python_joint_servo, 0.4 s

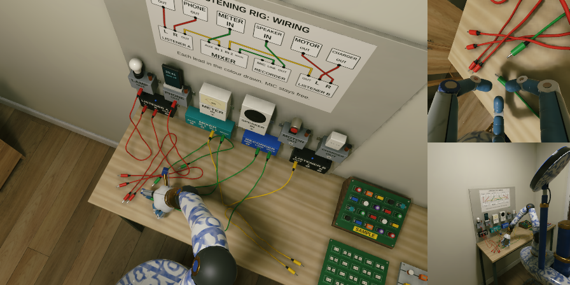R joints -144 -32 -126 129 20 27 81, 392 202 33, -4 56 -83, 5 -82 -56, 26, tips 0 -21 133, 18 10 132, -18 10 133. Torso joints 460. Base. Camera 199 -93 1282, 35 13 -93, 38 -92 1
arm.servo_j([-2.514, -0.553, -2.207, 2.254, 0.350, 0.472, 1.409])
arm.gripper.move(0.026)
arm.move_thumb(0.000, -0.021, 0.133)
arm.move_index(0.018, 0.010, 0.132)
arm.move_middle(-0.018, 0.010, 0.133)
torso.move(0.460)
base.move(0.000, 0.000, 0.000)

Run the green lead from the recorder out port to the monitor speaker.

arm.servo_j([-2.554, -0.633, -2.221, 2.243, 0.264, 0.404, 1.473])
arm.gripper.move(0.025)
arm.move_thumb(0.000, -0.020, 0.133)
torso.move(0.462)
